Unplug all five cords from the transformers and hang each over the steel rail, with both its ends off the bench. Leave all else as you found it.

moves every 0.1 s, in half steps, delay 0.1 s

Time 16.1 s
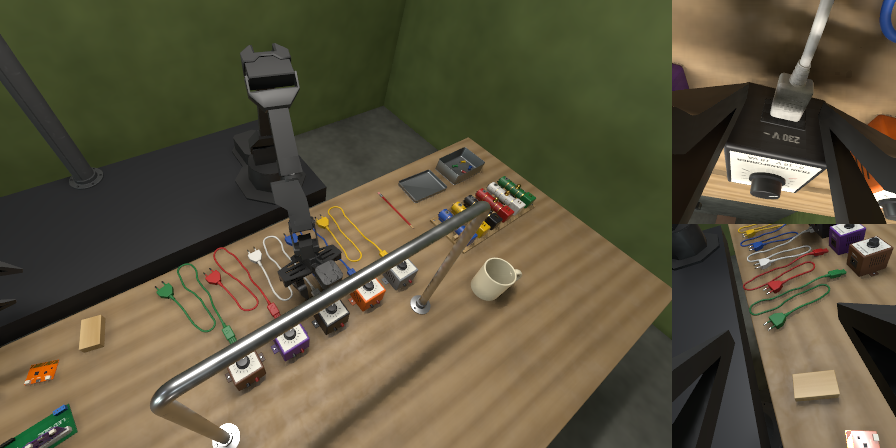C552 R375642314586539533536498407066 L508691338518593467581505558045

L513494484493498498500
L510488487493498498460
L511486488493498498460
L510488490496498498472
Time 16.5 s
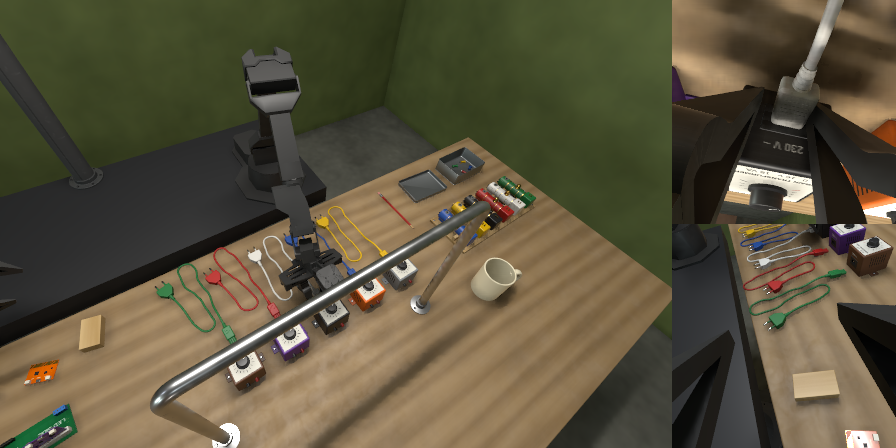C552 R375642314586539533536498407066 L509692337519592467581505558019

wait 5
L496492495497500500500
L490496503500502500500
L483504514504502502500
L475508523508502504500
L468512531511504504500
L463514537512504506500
L460516543
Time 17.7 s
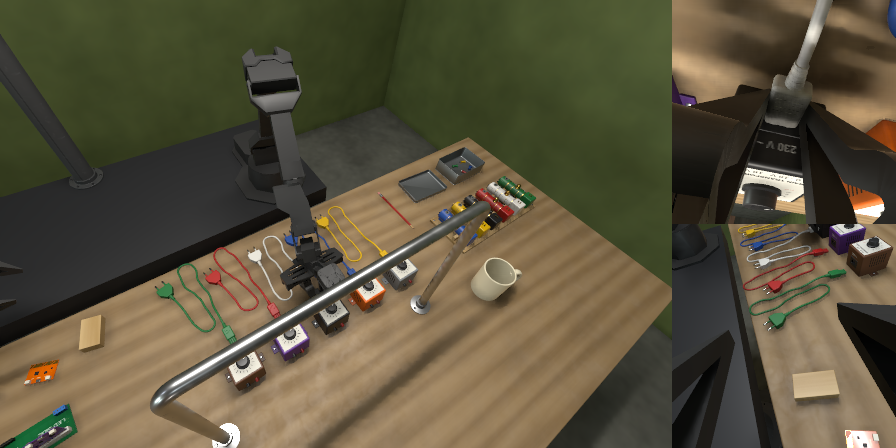C552 R375642314586539533536498407066 L509692338519592467581504558019

L458516544
L466514535
hold
hold
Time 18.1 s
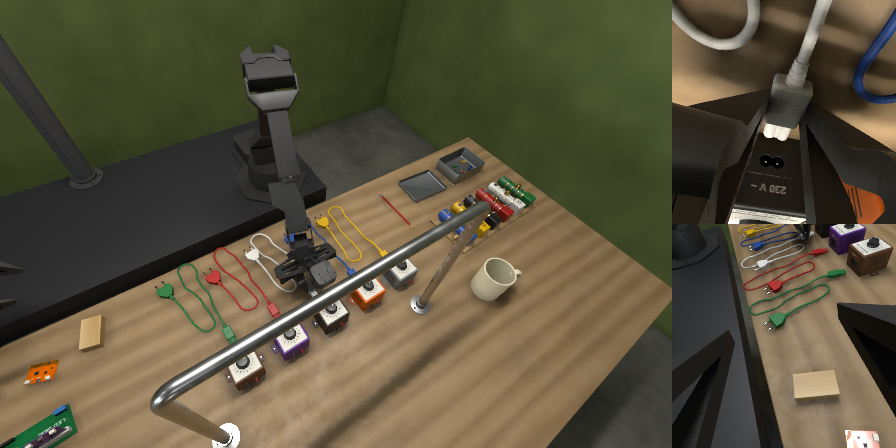C552 R375642314586539533536498407066 L504696344516595473582503557019

hold
L498486494496500498515
hold
hold
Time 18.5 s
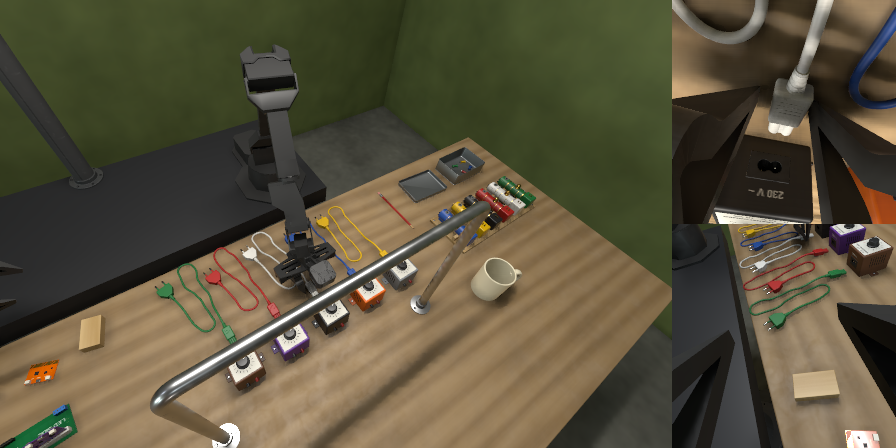C552 R375642314586539533536498407066 L504696345516595473582503557033

hold
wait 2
L497468493
L499448493497500500503
L512418496494500499500
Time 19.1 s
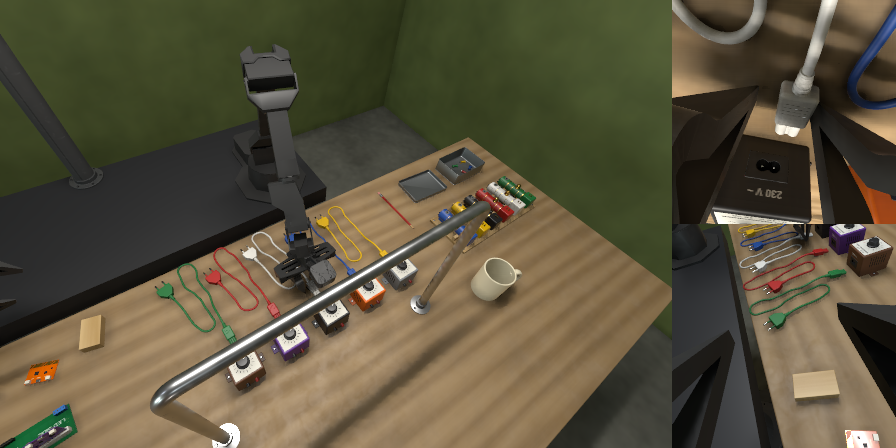C552 R375642314586539533536498407066 L504695345516595474582502558034

L533394499492500496509
L568398515489498496500
L599418534486496496515
L618442548486494496500
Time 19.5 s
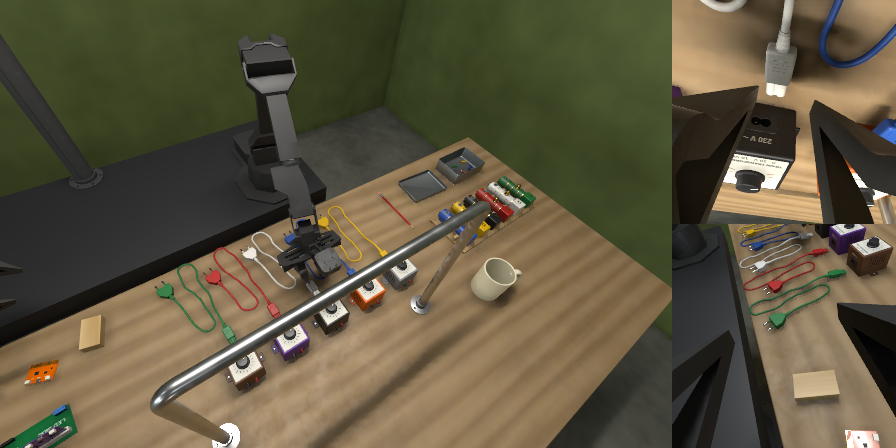C552 R375642314586539533536498407066 L510684348515595473583502556048

L622456553485494494503
L603464548488494494500
L577470535
L546474519492496496500
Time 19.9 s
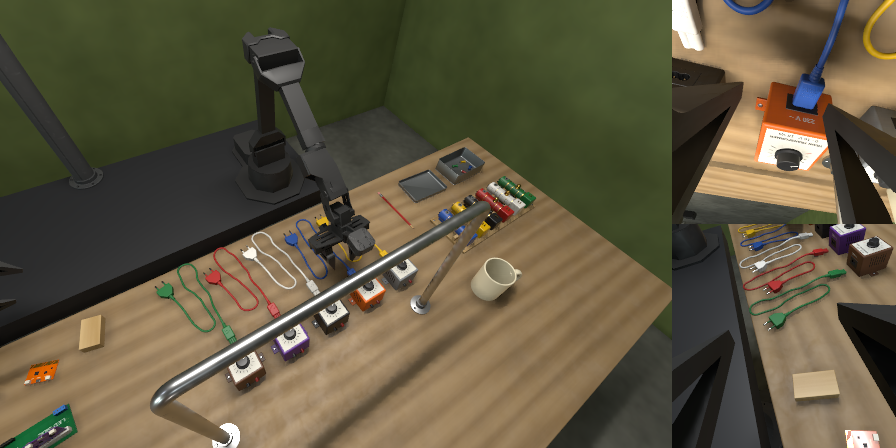C552 R375642314586540533536498407066 L525681356517594470582504558051

L527476504492498496500
hold
hold
L516490485492500493500
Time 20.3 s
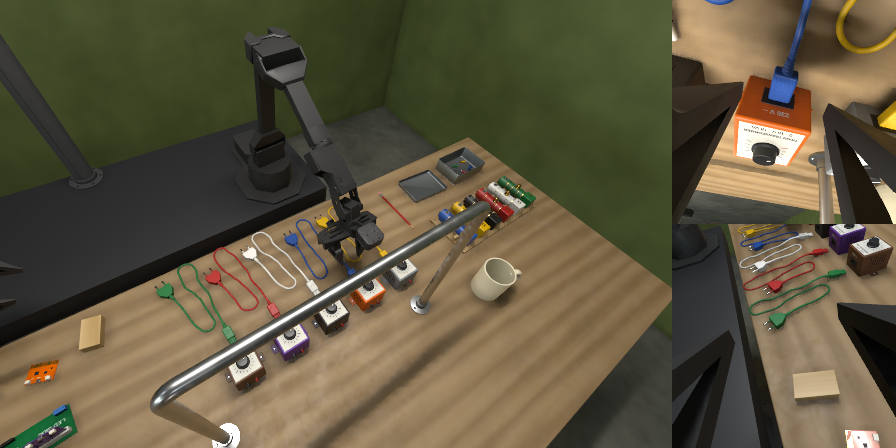C552 R375642314586540533536498407066 L528680358517594469581505559051

L521506475491500492497
L526528466490500490500
L528544462491500492497
L526546462
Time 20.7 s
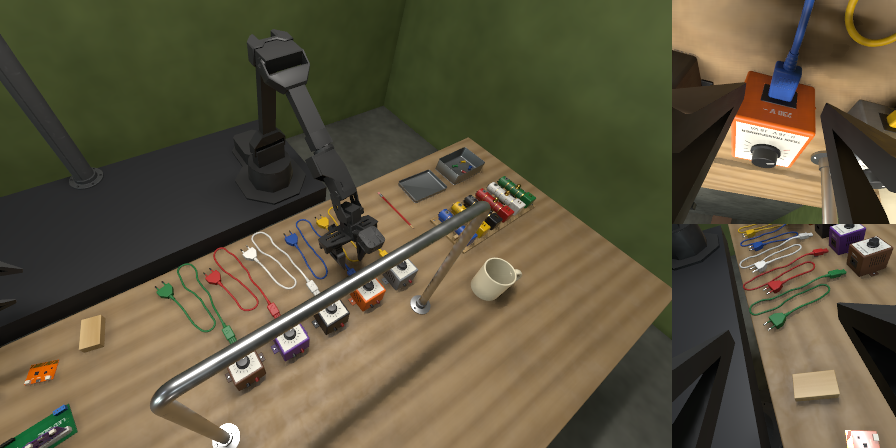C552 R375642314586540533536498407066 L530685356519592466581504559046

L521538462
L515522470
hold
hold
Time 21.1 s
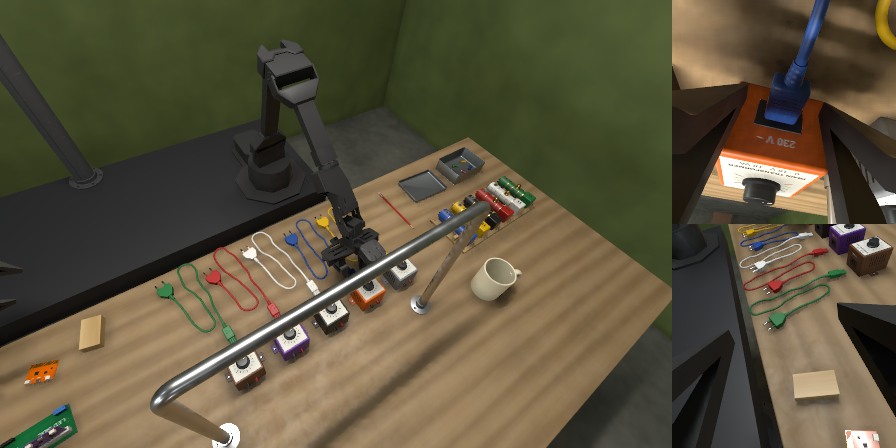C552 R375642314586540533536498407066 L532692353520592466581504559046

L507488484496502495460
L506486485496502495460
L506486485496502495460
L506486485495500497481
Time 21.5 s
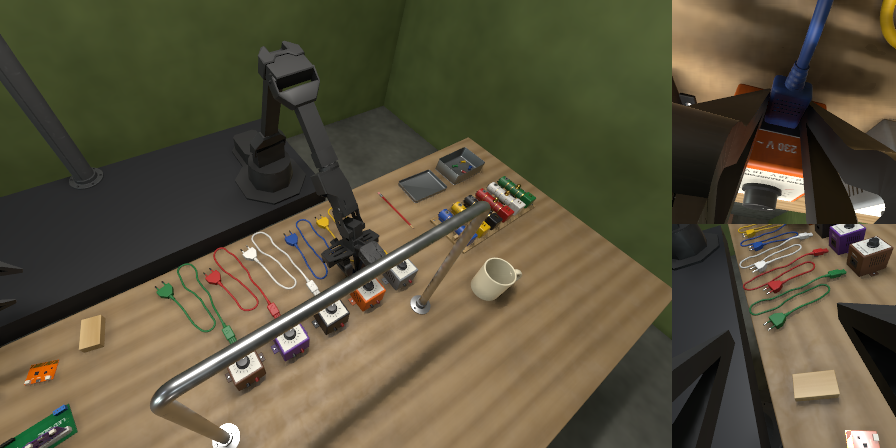C552 R375642314586540533536498407066 L532692353520592466581504558019

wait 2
L501492494499500498500
L495496504501500502500
L488504514504500505500
L482510525508500507500
L476512534509500508500
L471514541
L468516546
L468516549509500508500
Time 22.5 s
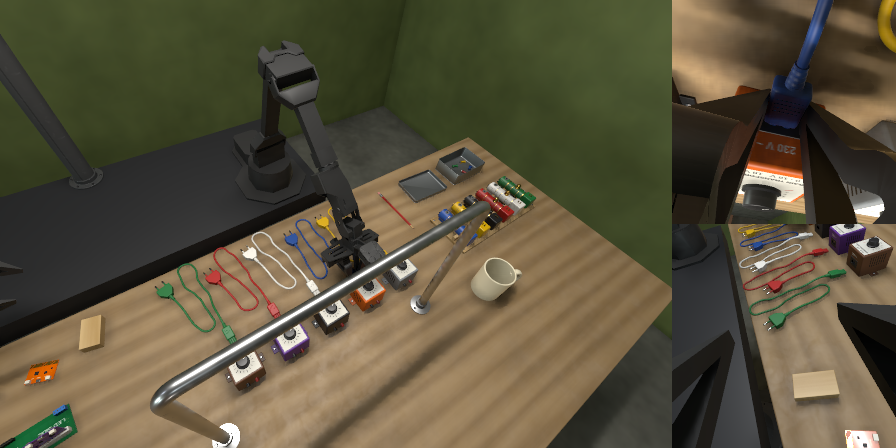C552 R375642314586540533536498407066 L532692353520592466581504559019

hold
L493498516
hold
hold
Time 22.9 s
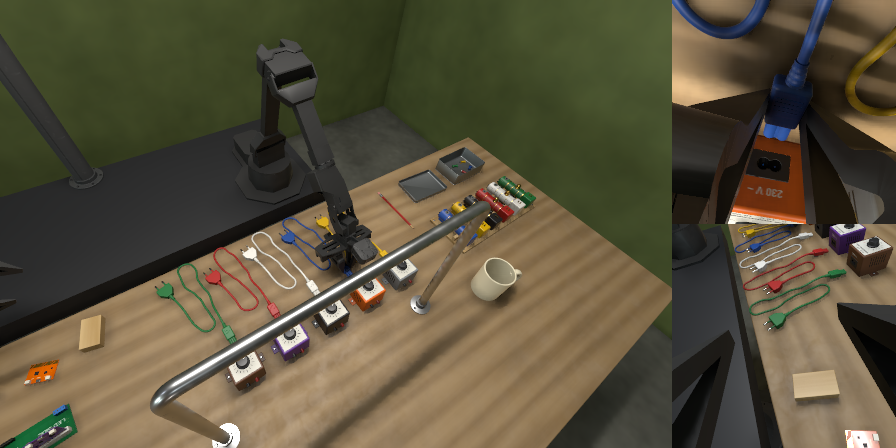C552 R375642314586540533536498407066 L527696360516594471581504559019

L506486501496500498515
hold
hold
L508488501497498497500
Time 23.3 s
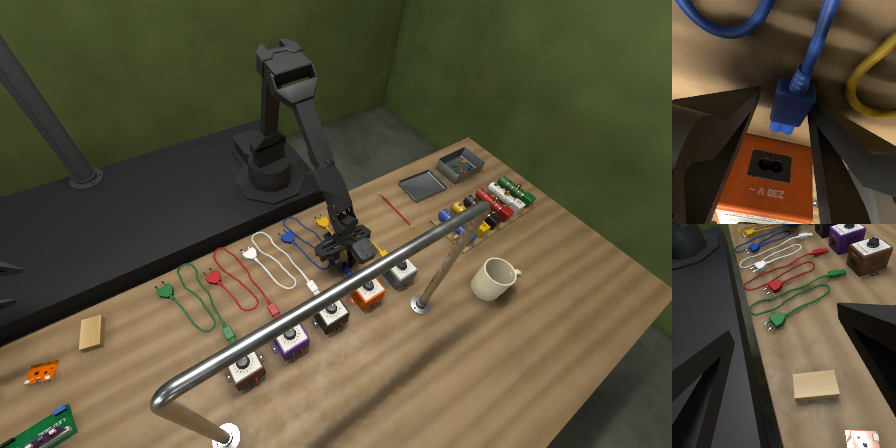C552 R375642314586540533536498407066 L527696360515594471581505558033

hold
hold
hold
L509472498
L512452498497498497503
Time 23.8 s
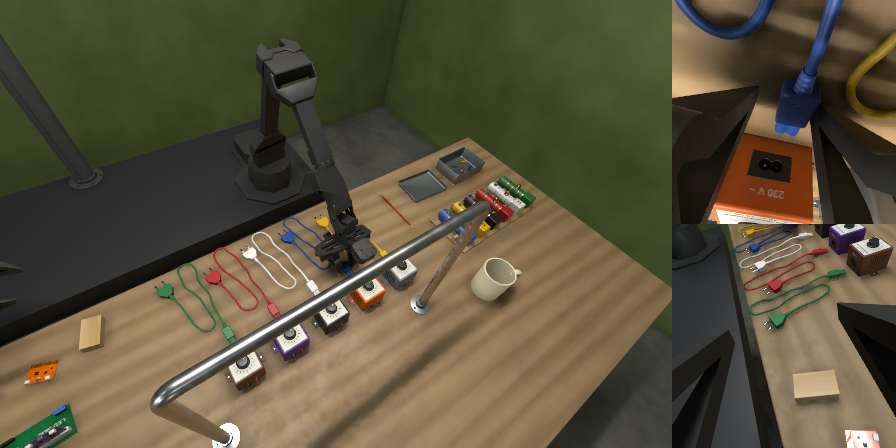C552 R375642314586540533536498407066 L527696360515594471581505558033

L522420502
L541394506493498495506
L573396521491498492500
L598414539488498492507
